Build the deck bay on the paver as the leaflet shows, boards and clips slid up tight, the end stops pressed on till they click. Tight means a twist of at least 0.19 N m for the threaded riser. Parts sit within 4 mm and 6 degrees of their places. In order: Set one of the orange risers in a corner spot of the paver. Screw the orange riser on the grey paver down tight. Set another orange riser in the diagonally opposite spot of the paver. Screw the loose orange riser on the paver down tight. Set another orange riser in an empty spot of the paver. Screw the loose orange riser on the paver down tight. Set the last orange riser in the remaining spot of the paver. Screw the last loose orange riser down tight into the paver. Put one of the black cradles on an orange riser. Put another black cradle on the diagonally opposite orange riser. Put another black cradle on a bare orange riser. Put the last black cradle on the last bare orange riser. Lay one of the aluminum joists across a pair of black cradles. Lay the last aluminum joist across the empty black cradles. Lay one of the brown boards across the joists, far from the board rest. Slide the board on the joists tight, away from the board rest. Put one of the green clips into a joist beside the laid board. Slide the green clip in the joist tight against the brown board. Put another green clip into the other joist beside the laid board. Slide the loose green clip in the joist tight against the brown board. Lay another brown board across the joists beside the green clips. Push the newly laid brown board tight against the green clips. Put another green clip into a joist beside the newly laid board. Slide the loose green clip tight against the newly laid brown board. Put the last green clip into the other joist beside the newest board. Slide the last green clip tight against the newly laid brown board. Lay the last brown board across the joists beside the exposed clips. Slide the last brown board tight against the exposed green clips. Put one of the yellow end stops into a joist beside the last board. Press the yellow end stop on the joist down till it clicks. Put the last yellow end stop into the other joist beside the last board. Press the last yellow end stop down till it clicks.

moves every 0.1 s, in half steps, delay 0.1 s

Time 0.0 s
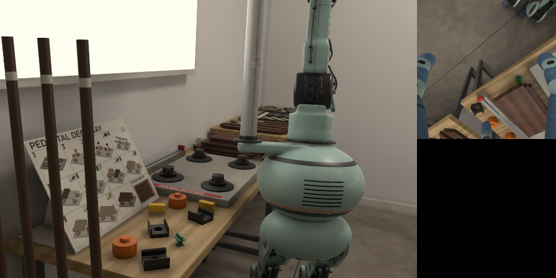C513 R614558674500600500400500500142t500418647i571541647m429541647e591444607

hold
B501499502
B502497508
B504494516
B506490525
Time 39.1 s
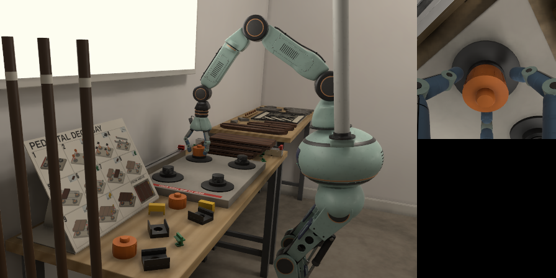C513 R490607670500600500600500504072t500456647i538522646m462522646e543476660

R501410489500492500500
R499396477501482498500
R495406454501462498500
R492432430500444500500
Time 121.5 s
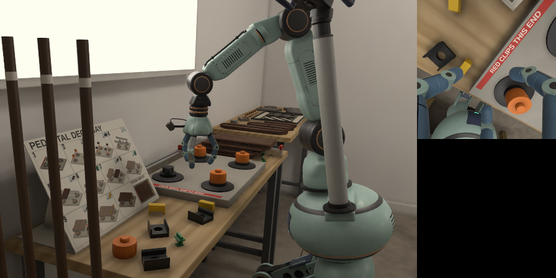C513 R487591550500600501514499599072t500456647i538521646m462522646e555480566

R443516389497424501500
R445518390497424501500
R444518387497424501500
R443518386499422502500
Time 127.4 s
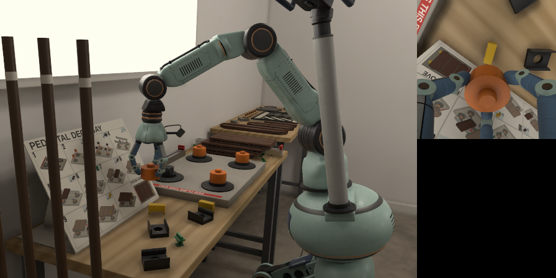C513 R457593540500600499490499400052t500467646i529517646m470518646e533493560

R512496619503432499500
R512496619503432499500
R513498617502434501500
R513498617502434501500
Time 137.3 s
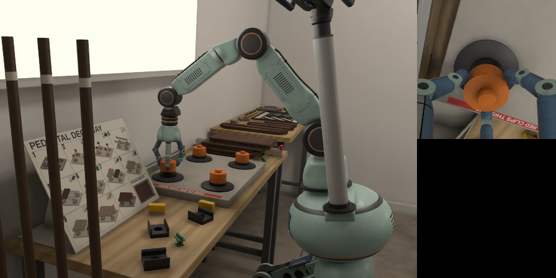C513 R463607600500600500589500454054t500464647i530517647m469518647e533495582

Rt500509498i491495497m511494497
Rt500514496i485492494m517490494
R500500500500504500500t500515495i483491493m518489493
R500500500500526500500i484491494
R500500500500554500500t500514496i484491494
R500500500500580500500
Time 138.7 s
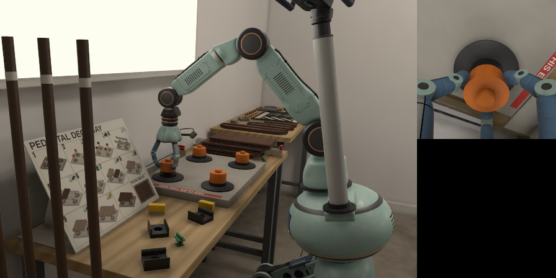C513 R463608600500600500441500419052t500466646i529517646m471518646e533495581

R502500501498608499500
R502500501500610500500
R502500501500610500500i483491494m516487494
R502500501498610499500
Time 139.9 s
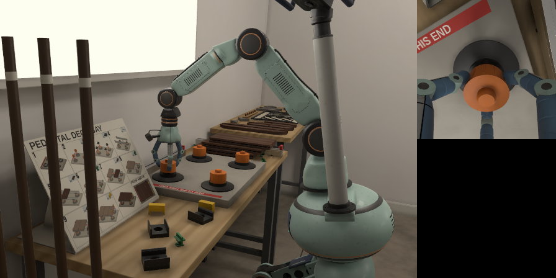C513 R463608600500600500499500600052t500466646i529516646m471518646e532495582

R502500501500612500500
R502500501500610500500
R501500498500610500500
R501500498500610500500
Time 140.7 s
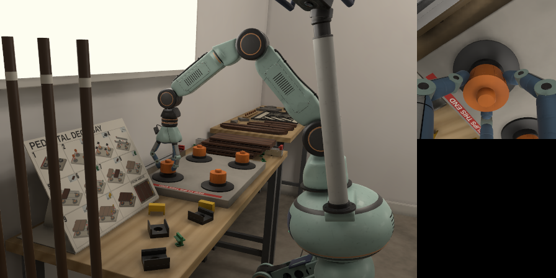C513 R463608600500600500600500505052t500466646i529517646m470517647e532495582

R501500498500510500500
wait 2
Rt500507498i491496497m508493497
Rt500501500i499500500m501500500
Rt500498500i502501500m498501500
Rt500496500i503502500m496502500
Rt500493500i507504500m493504500
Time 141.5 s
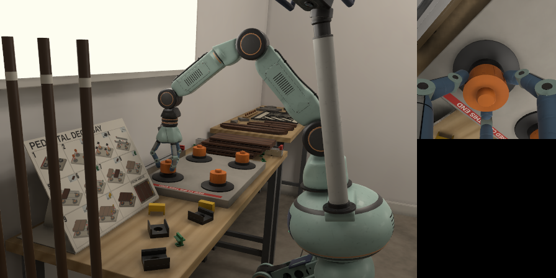C513 R463608600500600500600500496056t500464647i531518647m469518647e532495582

Rt500493500i507504500
Rt500496500i505503500m496502500
Rt500499500i502501500m499501500
R499500502500486500500
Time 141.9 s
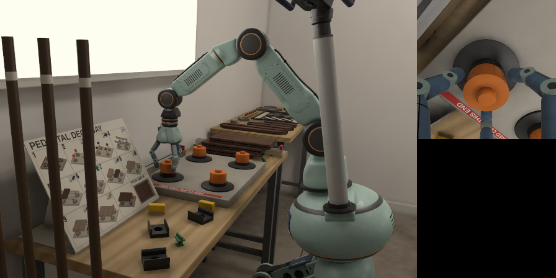C513 R463608600500600500600500497069t500457647i537521646m463521647e532495582

R500500500500460500500
R500500500500432500500
R500500500500408500500
R500500500500396500500
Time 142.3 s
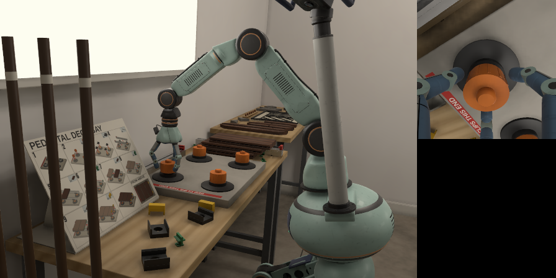C513 R463608600500600500594500534069t500457647i537521646m463521647e532495582

R500500500500392500500
R500500500499390502500
R500500500499390502500
R502500501502390501500
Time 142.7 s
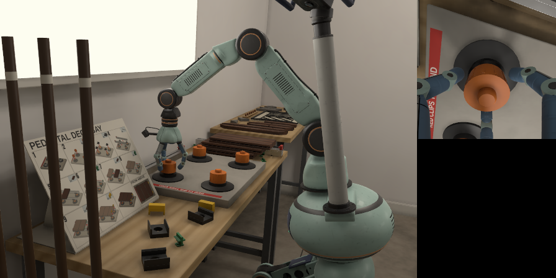C513 R463608600500600500539500592069t500457647i537521646m463521647e532495582

R500500500502390501500
R500500500500388500500
R500500500500392500500
R500500500500390500500
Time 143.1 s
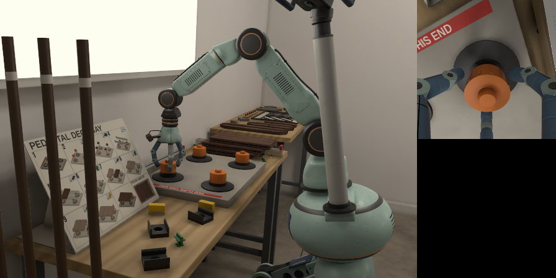C513 R463608600500600500458500591069t500457647i537521646m463521647e532495582

R500500500500390500500
R500500500500390500500
R500500500502390501500
R500500500502390501500
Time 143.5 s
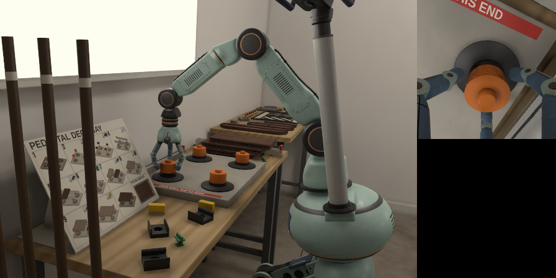C513 R463608600500600500404500529069t500457647i537521646m463521647e532495582

R500500500500390500500
R500500500500388500500
R500500500502390501500
R500500500502390501500
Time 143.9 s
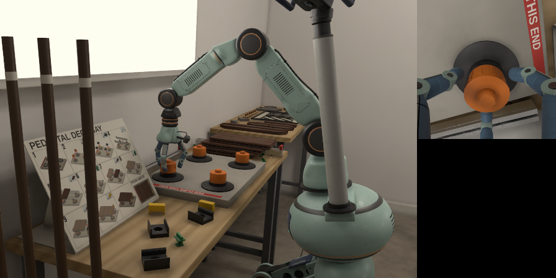C513 R463608600500600500414500448069t500457647i537521646m463521647e532495582

R500500500500390500500
R500500500500392500500
R500500500502392501500
R500500500502388501500
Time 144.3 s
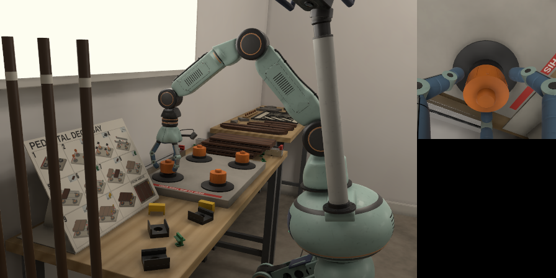C513 R463608600500600500481500402069t500457647i537521646m463521647e532495582

R500500500500390500500
R500500500500390500500
R500500500502392501500
R500500500502406501500
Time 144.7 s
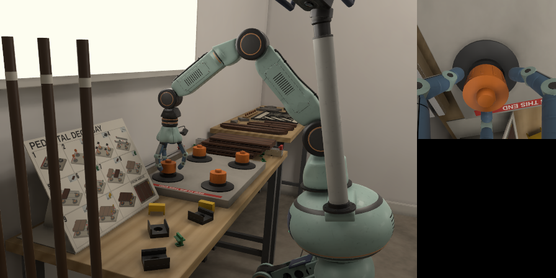C513 R463608600500600500560500420069t500457647i537521646m463521647e532495582

R500500500500430500500
R500500500500458500500t500505500i496498500m504497500
R500500500500480500500
Rt500505500i496498500m504497500
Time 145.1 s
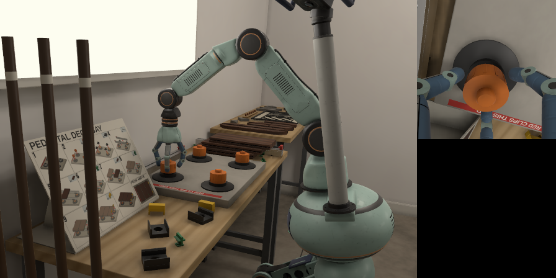C513 R463608600500600500589500454065t500460647i536521646m465520647e532495582

Rt500505500i496498500m505497500
Rt500505500i496498500m505498500
Rt500505500i496497500m505498500
Rt500500499i496497500m501500500
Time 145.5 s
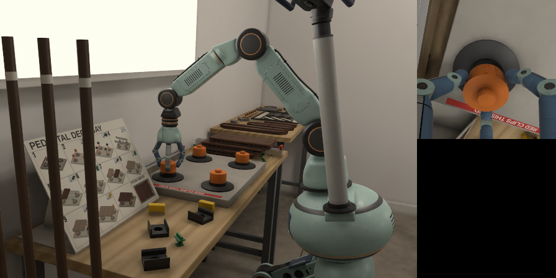C513 R463608600500600500589500455055t500464647i531518647m469518647e532495582

Rt500502499i499499500m502499499
Rt500507498i493496498m508495497
Rt500513497i487493496m514491495
Rt500516495i483491493m518489493
Ri484491494
R500500500500516500500
R500500500500540500500
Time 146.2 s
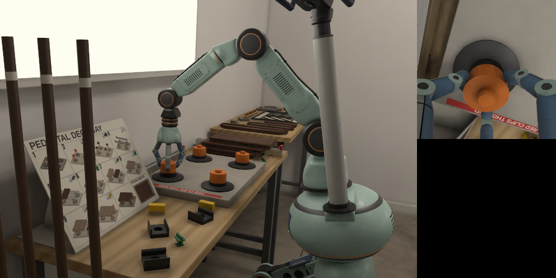C513 R463608600500600500587500451052t500466646i529517646m471517646e532495582

R500500500500568500500t500514496
R500500500500590500500
R502500501500604500500
R502500501498610499500
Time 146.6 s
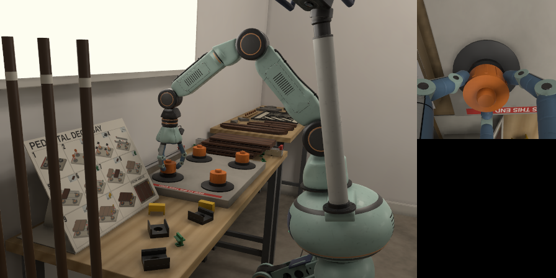C513 R463609600500600500540500409052t500466646i529517646m471517646e532495582

R500500500498610499500
R500500500500610500500
R502500501500610500500
R502500501498610499500
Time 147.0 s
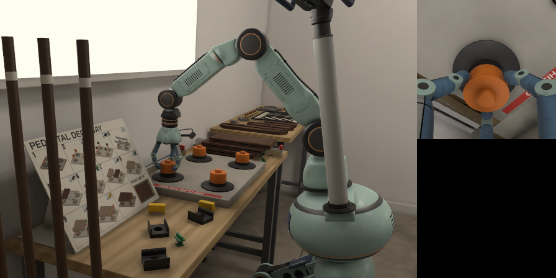C513 R463609600500600500459500409052t500466646i529517646m471518646e532495582

R502500501498610499500
R502500501498610499500m516488494
R502500501498608499500
R502500501500610500500
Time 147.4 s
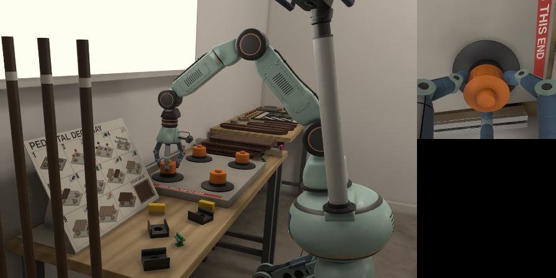C513 R463609600500600500405500468052t500466646i529517646m471518646e532496582

R502500501500612500500
R501500498498610499500
R500500500498610499500
R502500501500612500500
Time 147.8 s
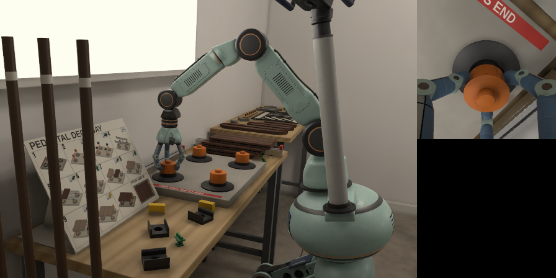C513 R463609600500600500413500550052t500466646i529517646m471518646e532496582

R502500501500610500500
R500500500498610499500
R500500500498612499500
R503500499500612500500
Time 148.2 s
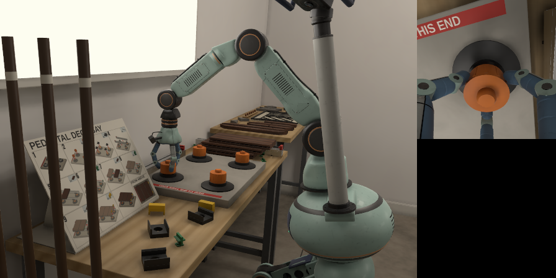C513 R463609600501600500479500598052t500466646i529517646m471518646e532496582

R503500499500610500500
R500500500500608500500
R500500500500610500500i483491494m515487494
R500500500500612500500
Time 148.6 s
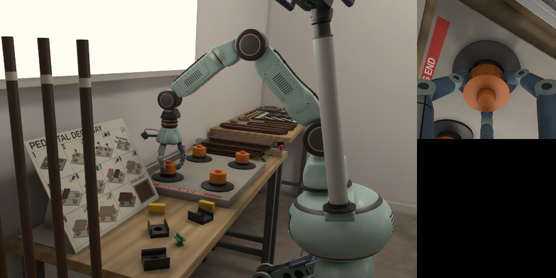C513 R463609600500600500558500581052t500466646i529517646m471517646e532496582

R500500500500610500500
R500500500500608500500
R500500500500592500500
R500500500500570500500
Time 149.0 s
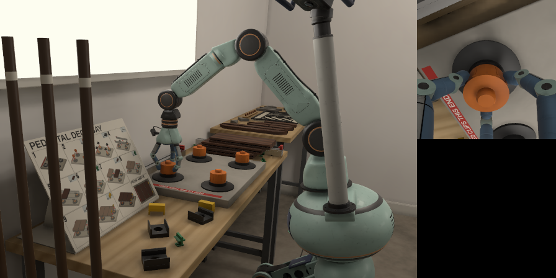C513 R463610600500600500599500516052t500466647i529517646m470517646e532496582

R500500500500544500500
R500500500500520500500
hold
hold
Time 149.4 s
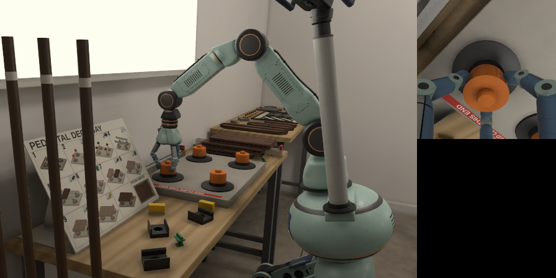C513 R463610600500600500600500496052t500466646i529517646m470517646e532496582

Rt500511497i488493496m512491496
Rt500504499i496498499m504497499
Rt500499500i501500500m499500500
Rt500497500i503501500m497501500
Rt500495500i504502500m496502500
Rt500492500i507504500m494504500
Rt500494500m495503500
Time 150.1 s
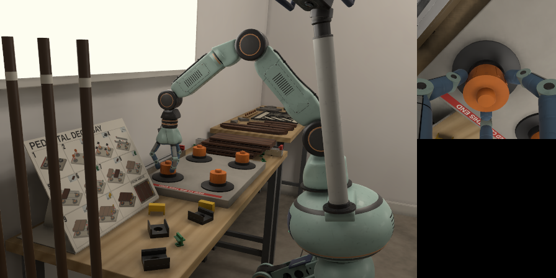C513 R463610600500600500600500496062t500460647i533519646m466519647e532496582

Rt500497500i504502500m497502500
R500500500500494500500
R500500500500470500500
R500500500500442500500
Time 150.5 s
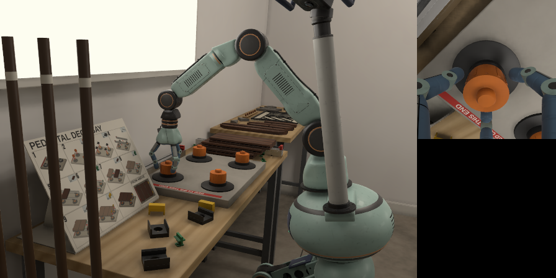C513 R463610600500600500600500506069t500457647i537521646m463521647e532496582

R500500500500416500500
R500500500500398500500
R500500500502388501500
R500500500502384501500
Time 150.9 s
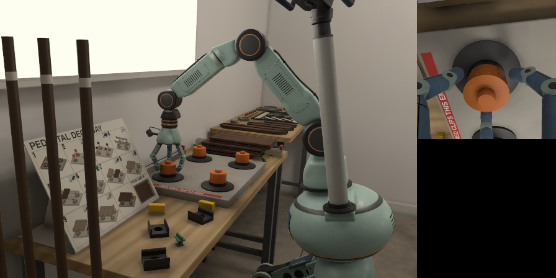C513 R463610600500600500569500572069t500457647i537521646m463521647e532496582

R501500498500388500500
R500500500500392500500
R500500500500412500500
R500500500500438500500t500505500i496498500m504498500
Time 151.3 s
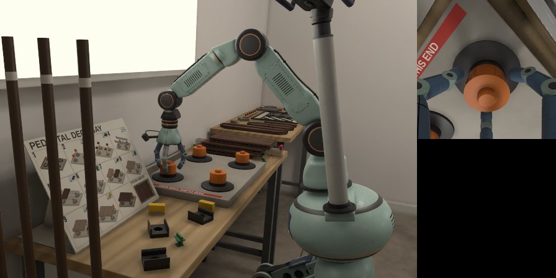C513 R463610600500600500499500600069t500457647i537521646m463521647e532496582

R500500500500466500500
Rt500505500i496498500m504498500
Rt500505500i496497500m505498500
Rt500505500i496497500m504497500
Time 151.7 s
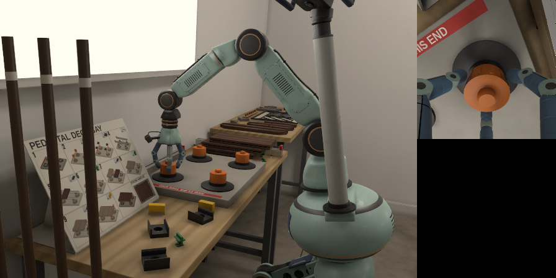C513 R463610600500600500484500599059t500463647i533519646m467519647e532496582

Rt500505500i496497500m504497500
Rt500501500i500501500m504497500
Rt500503499i496498499m504498499
Rt500509497i490494497m510494497
Rt500514496i483490494m516491494
R500500500500504500500t500514496i483490494m517490494
R500500500500528500500t500514496
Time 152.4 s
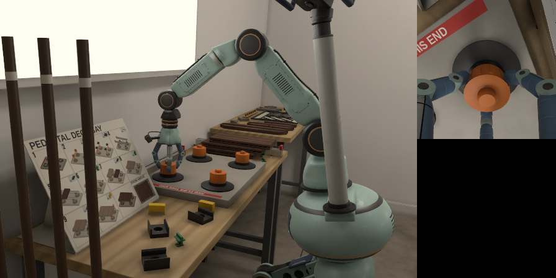C513 R463610600500600500485500599052t500466646i530518646m471517646e532496582

R500500500500558500500
R500500500498586499500
R500500500498604499500
R500500500500614500500
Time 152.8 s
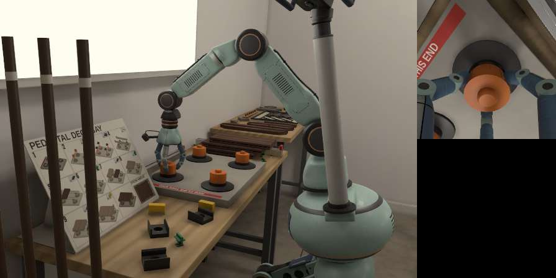C513 R463610600500600500534500594052t500466646i530517646m472517646e532496582

R500500500500616500500
R500500500500612500500
R501500503500608500500
R501498503500590500500i482493494m513488494
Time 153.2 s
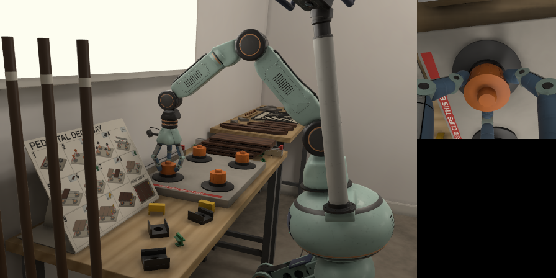C513 R463610599500600500593500536052t500466647i532515646m473518646e532496582

R501498503500564500500
R500498500500534500500i479501495m509481494
Ri479504495m507477494
R502498501i478506495m505475494
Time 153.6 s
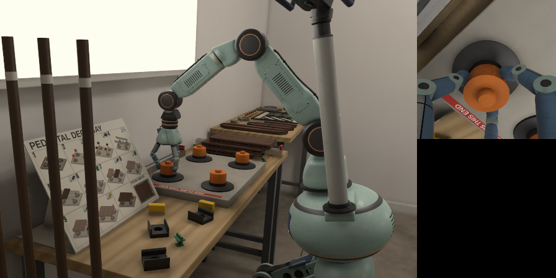C513 R463610600500600500600500499052t500466647i533509645m477524646e532496582

hold
Ri478507495m506474493
hold
hold
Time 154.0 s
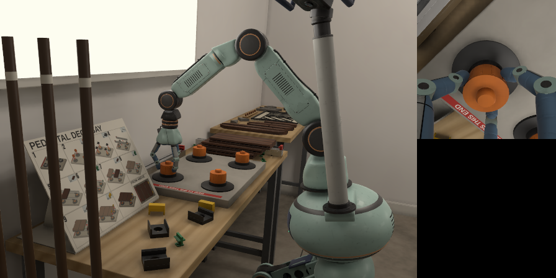C513 R463610600500600500600500500052t500465647i531512646m476523646e532496582

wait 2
Rt500508498i490500498m504488497
Rt500501500i500499500m501500500
Rt500498500i502501500m498501500
Rt500496500i503503500m496502500
Rt500491499i507507500m489502500
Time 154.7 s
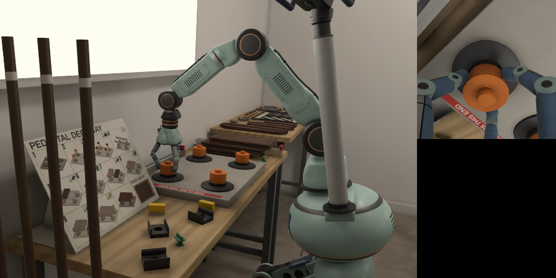C513 R463610600500600500600500498056t500463647i534512646m475525646e532496582

Rt500491499i506509500m488500500
R500500500500502500500t500495499i504507500m491498500
Rt500499500i501504500m495497500
hold
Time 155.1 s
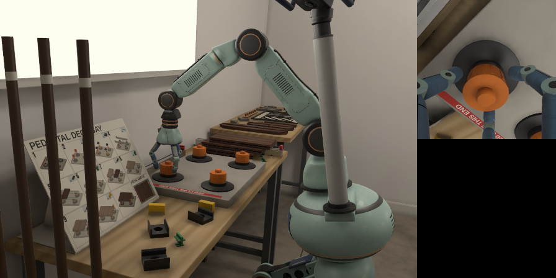C513 R463610600500600500600500497073t500455646i539521646m464524646e532496582

hold
Rt500501500m499499500
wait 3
R500478500t500498500i501502500m498501500
R502456496
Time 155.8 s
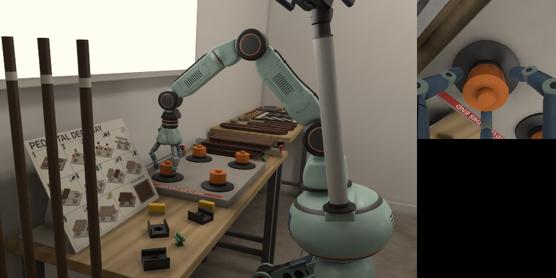C513 R463609600500600500600500497072t500456646i539521646m462522646e533495582

R507454486500492500500
R514466469500484500500
R522478450500474500500
R528488434500464500500
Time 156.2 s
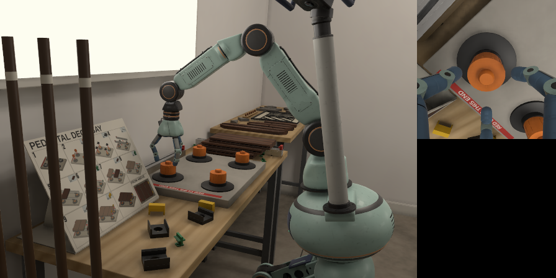C513 R465600595499600500600501505075t500454646i539523646m460523646e538490578

R538498411498452499500
R547504394499442497500
R551508387500438500500
R552510385500438500500
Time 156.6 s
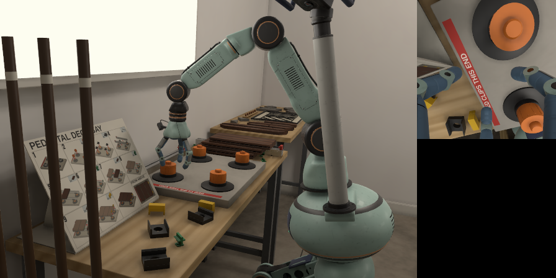C513 R474600575500600500590500543075t500454646i539523646m460523646e545485571

R551512387498440499500
R549512386498438499500
R550512384498438499500
R550512388498440499500
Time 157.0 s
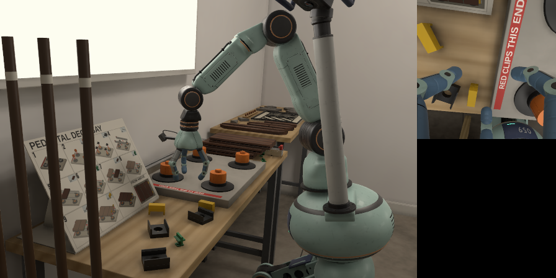C513 R486603549500600501561500579075t500454646i539523646m460523646e550482565

R542514407498450499500
R533516425498460499500
R525518441498468499500
R519522456498476499500
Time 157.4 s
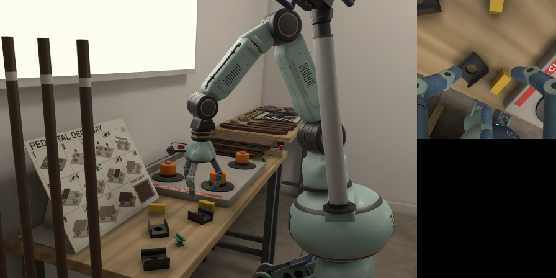C513 R494606530500600501528500596075t500454646i539523646m460523646e549482559

R511528474498486499500
R504532488
R502522496500498500500
hold
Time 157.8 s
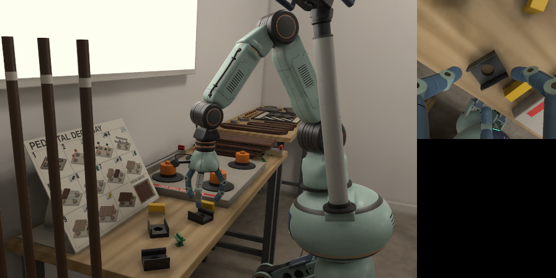C513 R497612525500600500520500598075t500454646i539523646m460523646e546484557

hold
R496516503500498500500
R494532503500496500500
R496538503
